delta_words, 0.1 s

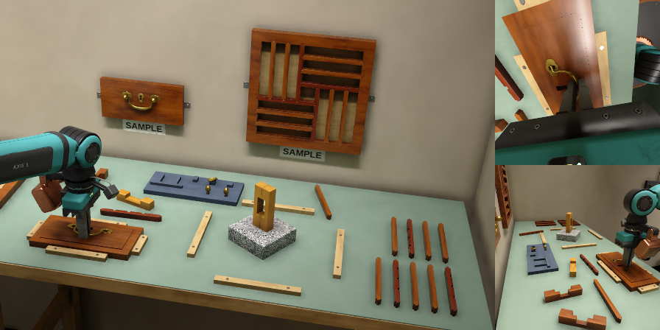R -345 884 1313, 0 100 0, -18 0 -98, 7. Camera 1777, 2 46 89, 100 -5 0

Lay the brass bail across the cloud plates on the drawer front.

R right 0 tipaway 0 open 10
